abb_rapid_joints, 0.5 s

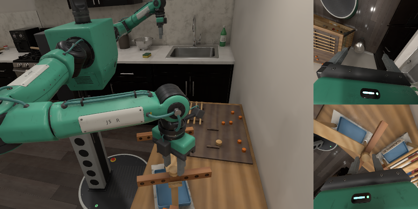R joints 54 86 -55 105 86 -89 148, 472 -561 1076, 0 -2 -100, 76 -65 2, 40. L joints -15 86 42 120 100 -115 30, 382 502 1239, 0 0 -100, 0 100 0, 110. Torso joints 749. Base. Camera 485 -936 1504, -11 86 -51, 99 8 -8
T_ROB_R: MoveAbsJ [53.7,86.5,-55.5,104.6,86.4,-88.9,148.1], vmax, fine, tool0;
T_ROB_R: g_MoveTo 39.7;
T_ROB_L: MoveAbsJ [-15.2,85.6,41.8,119.6,99.9,-115.1,29.6], vmax, fine, tool0;
T_ROB_L: g_MoveTo 110.0;
Set_torso [749.0];
Set_base [0.0,0.0,0.0];

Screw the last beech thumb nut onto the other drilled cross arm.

T_ROB_R: MoveAbsJ [55.2,84.2,-54.0,105.0,86.0,-92.1,139.6], vmax, fine, tool0;
T_ROB_L: MoveAbsJ [-15.2,85.6,41.8,119.5,99.9,-115.1,29.6], vmax, fine, tool0;
